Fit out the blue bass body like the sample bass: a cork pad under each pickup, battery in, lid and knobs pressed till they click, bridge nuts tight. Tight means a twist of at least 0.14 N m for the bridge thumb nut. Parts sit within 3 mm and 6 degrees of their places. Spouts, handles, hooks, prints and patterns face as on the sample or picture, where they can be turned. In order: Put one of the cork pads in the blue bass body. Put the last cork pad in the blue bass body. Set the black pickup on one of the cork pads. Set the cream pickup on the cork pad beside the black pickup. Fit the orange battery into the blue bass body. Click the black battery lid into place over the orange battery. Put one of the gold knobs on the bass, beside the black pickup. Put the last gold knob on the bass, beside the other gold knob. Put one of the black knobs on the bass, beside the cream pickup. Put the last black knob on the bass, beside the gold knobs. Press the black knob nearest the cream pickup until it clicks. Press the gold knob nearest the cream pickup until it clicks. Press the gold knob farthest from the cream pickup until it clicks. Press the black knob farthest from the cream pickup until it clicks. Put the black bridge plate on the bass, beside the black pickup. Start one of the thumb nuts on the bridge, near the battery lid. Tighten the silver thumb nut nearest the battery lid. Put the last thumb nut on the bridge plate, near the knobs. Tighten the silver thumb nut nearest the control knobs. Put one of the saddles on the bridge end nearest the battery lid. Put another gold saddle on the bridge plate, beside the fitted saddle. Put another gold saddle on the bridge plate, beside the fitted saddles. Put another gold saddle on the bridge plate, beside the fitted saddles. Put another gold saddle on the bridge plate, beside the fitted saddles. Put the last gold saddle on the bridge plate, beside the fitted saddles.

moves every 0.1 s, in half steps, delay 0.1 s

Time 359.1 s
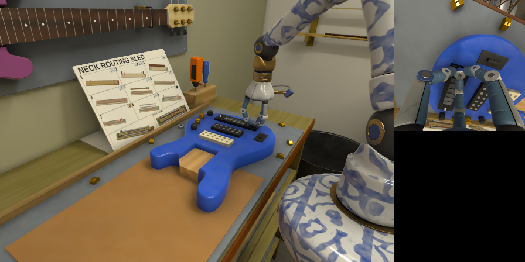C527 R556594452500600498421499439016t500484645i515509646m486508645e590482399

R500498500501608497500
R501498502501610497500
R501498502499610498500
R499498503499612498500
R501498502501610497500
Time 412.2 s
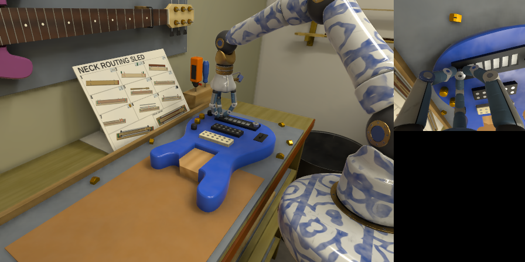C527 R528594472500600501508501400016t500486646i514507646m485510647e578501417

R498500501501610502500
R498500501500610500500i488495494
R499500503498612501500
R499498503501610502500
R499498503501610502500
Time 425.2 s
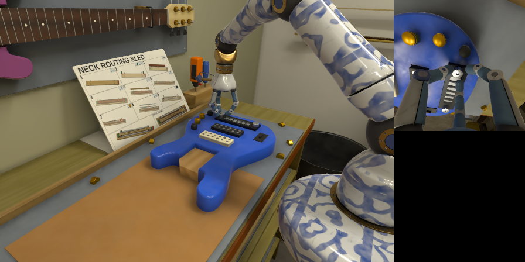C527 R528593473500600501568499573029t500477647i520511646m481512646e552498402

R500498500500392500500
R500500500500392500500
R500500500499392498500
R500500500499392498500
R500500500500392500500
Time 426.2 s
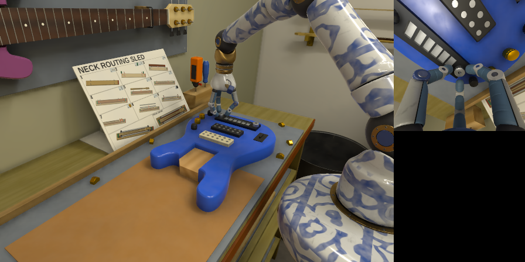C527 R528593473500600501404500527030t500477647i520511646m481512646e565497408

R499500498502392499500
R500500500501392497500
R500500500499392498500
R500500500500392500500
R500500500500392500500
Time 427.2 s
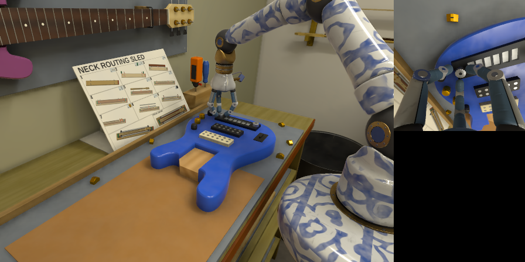C527 R528593473500600501520501402030t500477647i520511646m481512646e577500415

R500504500500426500500
R500506500500458500500
R500502500500482500500
hold
R500500500500500500500
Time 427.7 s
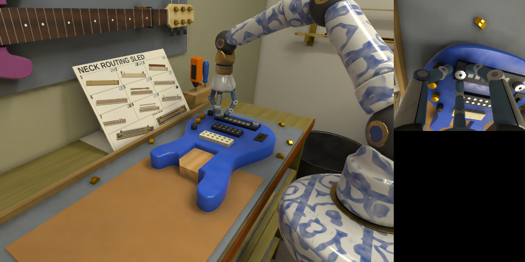C527 R528594473499600501564501423030t500477647i520511646m481512646e581502418

hold
Rt500504500i498499501m501498501
R502500499500502500500t500509500i494496501m506496501
R502500499500504500500t500505499i497498500m503498500
R500500500500508500500t500505498i494497497m506496497
R498500501500510500500t500509496i489494494m511493494
R500500500500518500500t500512495i485492493m514491493
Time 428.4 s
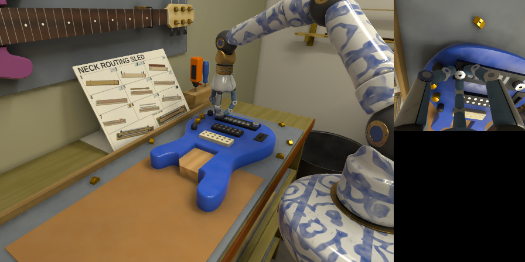C527 R528594472500600501562501422020t500483647i516509647m484510647e580502418

R500498500500532500500
R500498500500564500500
R500498500500594500500t500506498i491496496m509495496
R500500500500608500500t500507497i489495495m510494495
R500500500500612500500t500508496i488494494m512493494
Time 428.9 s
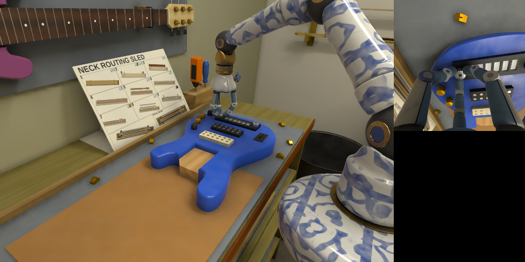C527 R528594473500600501518501402016t500485646i515508646m486509646e577501416

R498500501501610502500t500510495i485495493m512491493
R500500500499610503500t500508497i486499494m508490495
R500500500498610501500t500506497i485503495m505489496
R500498500500610500500i486504495m504488496
R498498501500610500500t500507497i483505495m504486495e483494489
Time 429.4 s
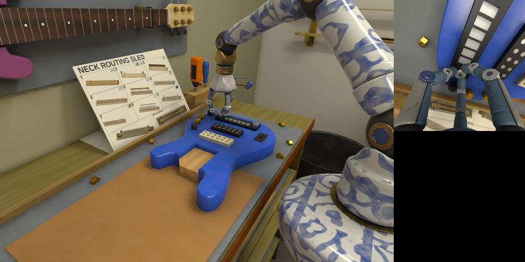C527 R528594473500600501424500435016t500486646i517503646m489512646e571498412

R498500501500462500500i482505494m505485494e508504505
hold
Rt501508496
hold
R497500503500500500500
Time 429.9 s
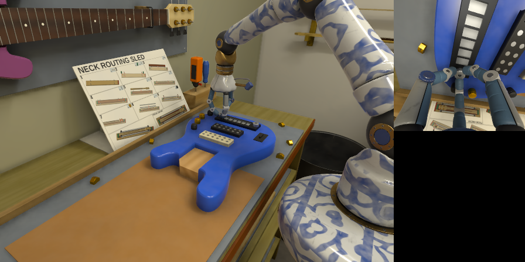C527 R528594472500600501422500438015t500486646i514507646m485508646e571498412

R497500503500502500500t501513493i479497489m516486489
R497500503500504500500t501519489i472492483m523482483
R497500503501510502500i472492482m523482482
R497500503501520502500m523482482
R497500503500528500500i472494483
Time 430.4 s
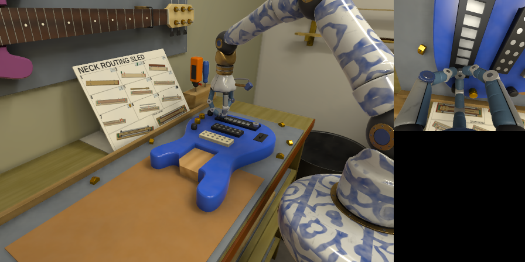C527 R528594472500600500419500442014t500486645i514506646m486509646e571498412

R497500503500534500500i471495483
R497500503500538500500
R499500503500540500500i469497483m520479483
R496500501500536500500
R498500501500524500500t501518490i468500483m518475483
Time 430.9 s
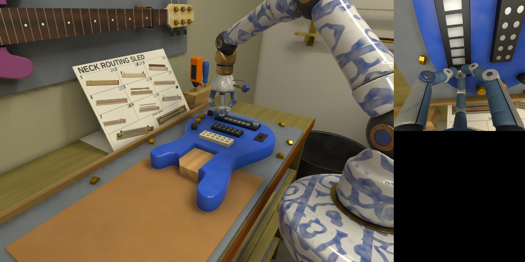C527 R528594472500600500405500470014t500487645i516503645m489512645e569498411

R500500500500498500500t501518490i467502483m517474483
Rt501518490i466503482
Rt501518490i466504482m516473483
hold
Rt501518490i466504482m516472483
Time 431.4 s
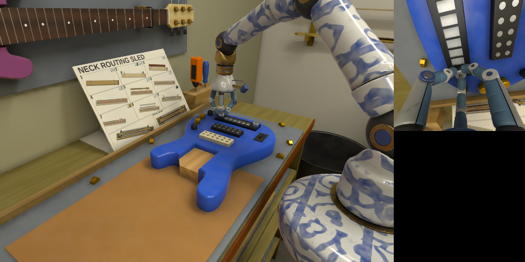C527 R528594472500600500403500475014t500487645i516502645m489512645e568498411

R500500500500500500500t501515492i470499484m518478485
R500500500500488500500t500506497i487499495m507489495
R500500500500474500500t500499500i501500500m501501500
R500500500500468500500t500499500i501500500m500501500
R500500500500466500500t500499500i502500500m499502500
R500500500500470500500t500498499i502501499m499502499
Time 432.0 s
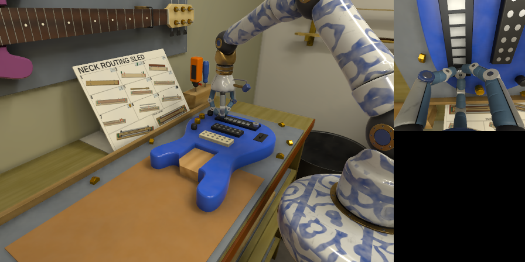C527 R528594472500600500408500462017t500485646i517503646m488512646e569498411

R500498500500476500500t500495500i504502500m497503500
R500494500t500489500i507507500m491503500
R500490500500496500500i505508501m491501501
R500490500t500494501m493499501
R500492500t500498501i501504501
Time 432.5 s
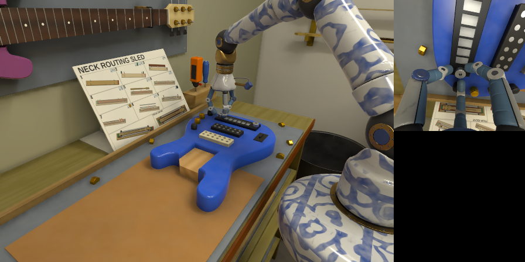C527 R528593472500600500417500444030t500477646i522507646m482515646e571498411

R500490500501512502500t500499501
R501488502499526503500m499500500
R506488506498542505500i500501500m499500500
R510490511496556508500
R514492514495566508500
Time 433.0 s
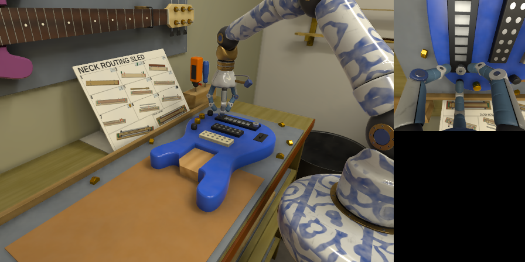C527 R529590473498600500409498460038t500473647i524513647m477514647e571497411

R515494518493572509500
R516496520493578509500
R516498520491584510500
R515498518486590509500
R518500519483592511500
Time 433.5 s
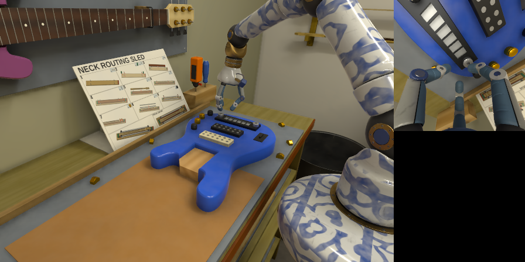C527 R532589478488599498405489529038t500473647i524513647m477514647e572497411

R518500519483594511500
R518500519480596509500
R515500518476596509500
R515502518473596508500
R517502517471594508500
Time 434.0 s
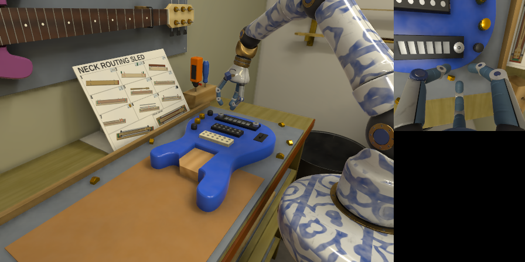C527 R536589483476597495465496593038t500473647i524513647m477514647e574499413

R515502518471592508500
R517506517469590507500
R515508518466586506500
R514510516466580506500
R512512515468576505500
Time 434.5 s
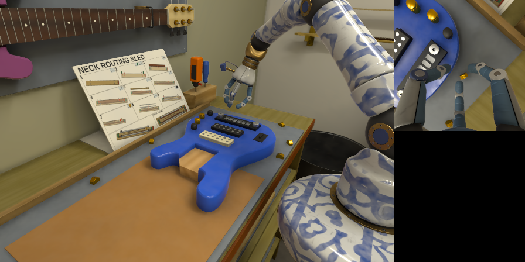C527 R540590487464593493547524585038t500473647i524513647m477514647e575503417

R511516513470570505500
R510518511470566505500
R510520509472558504500
R506520506475546502500
R503516503485528501500
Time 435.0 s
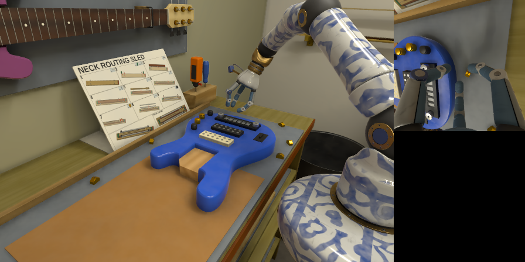C527 R542594490456589492583544535038t500473647i524513647m477514647e576508421

R503514501
R500510500500502500500
R500508500
R500508500
R500512500
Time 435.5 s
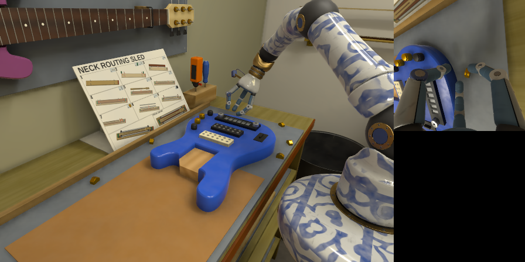C527 R543598491454588491587547516038t500473647i524513647m477514647e576510422

R500512500
R500510500
hold
hold
hold
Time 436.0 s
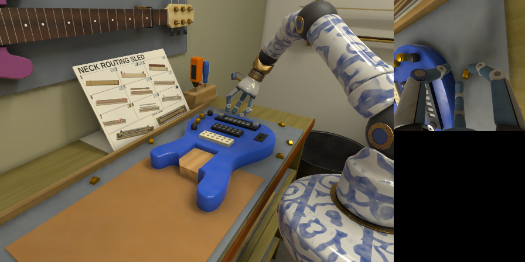C527 R543600491454588492587547516038t500473647i524513647m477514647e576512423

R499496498500494500500t500502499i498499499m502499499
R500494500499486498500t500505498i494497498m506496498
R500492500499472498500t500502499i498499499m502499499
R500488500500460500500t500504499i495498498m505497498
R501490497500456500500t500498501i502501501m498501501
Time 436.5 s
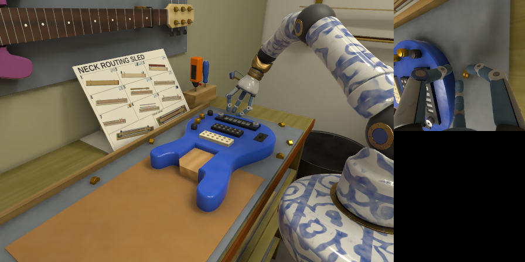C527 R543599491456589486585546526031t500476645i520512645m480512645e576514424

R504494494498458501500
R504498494499472503500
R502500495499486503500
R501506496
R499512498500498500500
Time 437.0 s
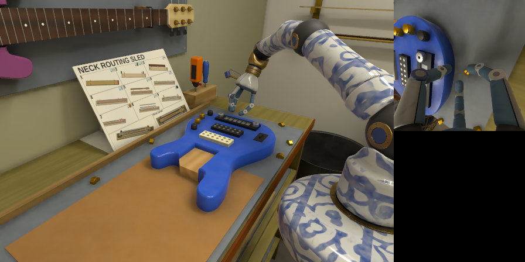C527 R544598490461588474573547550034t500475646i522512646m479512646e577522428

R500512500
R500508500
hold
hold
hold
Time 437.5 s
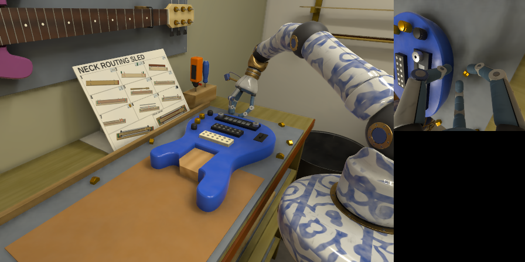C527 R544600489461588473572547551034t500475646i522513646m478513646e577523428

R500502500
R500506500
R500510500
R502510499
R502510499
R500510500
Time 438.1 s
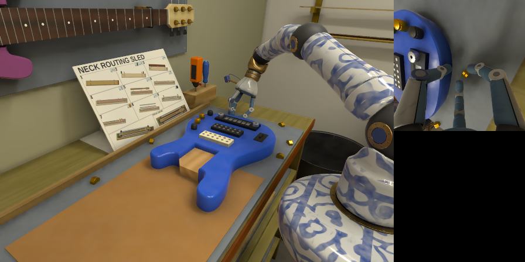C527 R544602489461588473572547551034t500475646i522513646m478513646e577524429

R500512500
R500512500
R500508500
R500506500
R500504500
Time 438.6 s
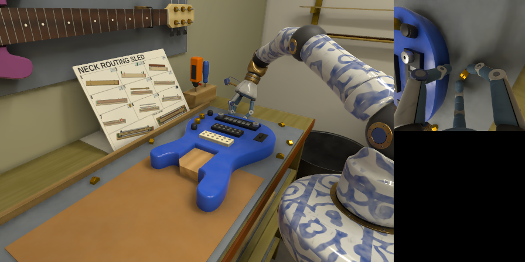C527 R544605489461588473572547551034t500475646i522513646m478513646e577526429

R500504500
hold
R500502500
R500500500
hold
Ri500501501m499501501
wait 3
R500498500m499501500
R500494500i501501500
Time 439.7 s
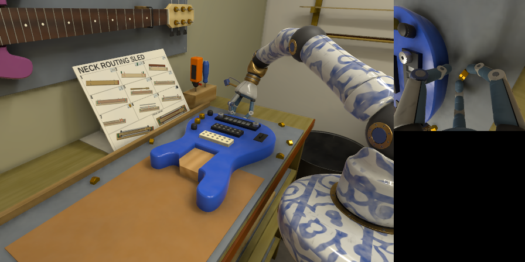C527 R544606490461588473572547551034t500475646i522512647m478512647e577526429

hold
hold
hold
Rt500505500i495497500m505497500
Rt500510500i490494500m510494500
Rt500511500i490494500m511494500
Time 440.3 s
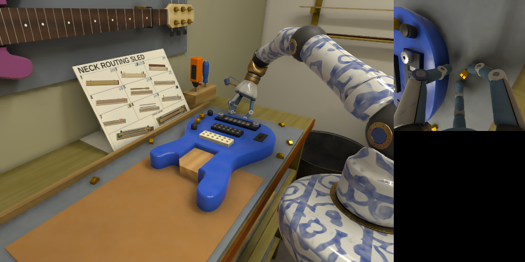C527 R544605490461588473572547551035t500475646i522513647m478513647e577526429

Rt500506500i495497499m506497499
Rt500500499i496498497m504498497
Rt500506497i488494494m512494494
Rt500507497i488494495
Rt500508498i487494495m513495495
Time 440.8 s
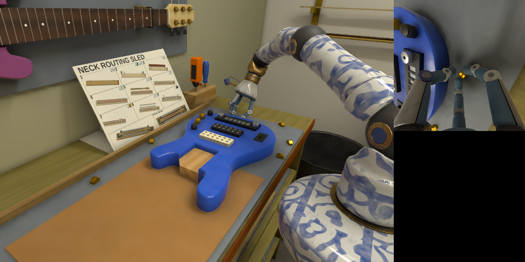C527 R544605490461588473572547551015t500487645i516506646m484506646e577526429

Rt500504498i486496494m514496494
Rt500502499
hold
hold
hold
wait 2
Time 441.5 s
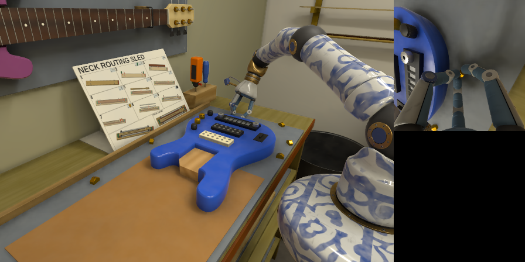C527 R544605490461588473572547551010t500493643i516504646m485504647e577526429

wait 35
R499496498
R499492498
R500488500499502498500
R500484500501506497500
R501476497501514497500
R502464493502524495500
